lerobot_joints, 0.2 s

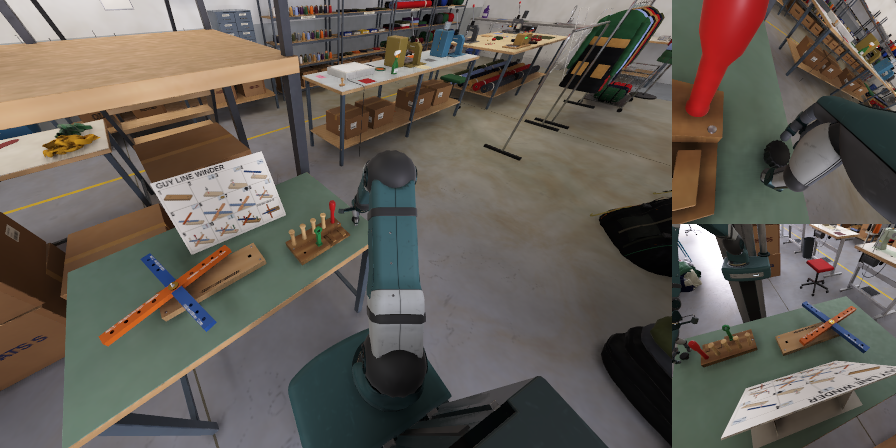R joints 25 45 99 -1 0, 624 -251 27, 0 0 -100, 90 -43 0, 30, tips 15 16 124, 15 78 125, 7 44 74. Torso joints 651. Base. Head -25 47. Camera 12 139 753, 62 -29 -73, -43 -90 0
{"j1.pos": 25.4, "j2.pos": 44.7, "j3.pos": 99.3, "j4.pos": -1.0, "j5.pos": 0.2, "grip.pos": 31, "thumb_x.pos": 14.9, "thumb_y.pos": 16.0, "thumb_z.pos": 124.1, "index_x.pos": 14.9, "index_y.pos": 77.9, "index_z.pos": 125.3, "middle_x.pos": 6.6, "middle_y.pos": 43.6, "middle_z.pos": 73.7, "t1.pos": 651.4, "forward.pos": 0.0, "left.pos": 0.0, "turn_left.pos": 0.0, "pan.pos": -25.5, "tilt.pos": 46.7}

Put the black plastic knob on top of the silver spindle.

{"j1.pos": 25.4, "j2.pos": 44.6, "j3.pos": 99.3, "j4.pos": -1.0, "j5.pos": 0.1, "grip.pos": 23, "thumb_x.pos": 14.9, "thumb_y.pos": 21.0, "thumb_z.pos": 124.1, "index_x.pos": 14.9, "index_y.pos": 72.9, "index_z.pos": 125.3, "middle_x.pos": 6.6, "middle_y.pos": 43.6, "middle_z.pos": 73.8, "t1.pos": 651.4, "forward.pos": 0.0, "left.pos": 0.0, "turn_left.pos": 0.0, "pan.pos": -25.4, "tilt.pos": 46.7}
